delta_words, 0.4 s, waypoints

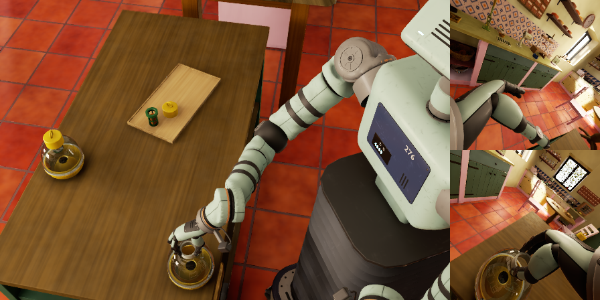R -97 1048 490, -3 99 -16, -100 -1 9, 30, tips 13 17 104, 18 57 105, 2 62 105. L 74 858 239, -87 28 40, 32 -28 90, 81, tips 13 10 103, 18 -89 104, 3 -89 105. Base. Camera 1987, 0 79 61, 100 0 0

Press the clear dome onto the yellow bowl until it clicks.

R up 4 tipaway 0 close 14t501525493i500487496m502490497 L right 0 tipaway 0 B500500500
